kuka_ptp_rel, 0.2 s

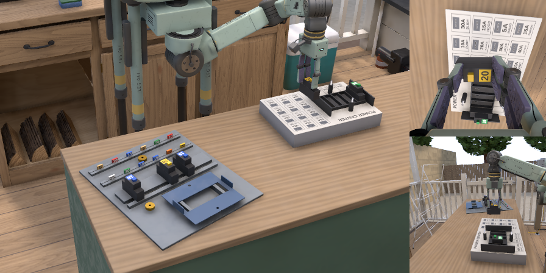R joints -90 110 64 96 66 110 70, 592 277 1047, 3 0 -100, -100 -8 -3, 44. Torso joints 588. Base. Camera 2031 -745 2005, -75 34 -56, 41 91 2

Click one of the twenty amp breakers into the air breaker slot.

PTP_REL {A1 -2.17, A2 0.42, A3 2.23, A4 -5.04, A5 1.76, A6 -0.40, A7 9.20}
GRIP(34.8)
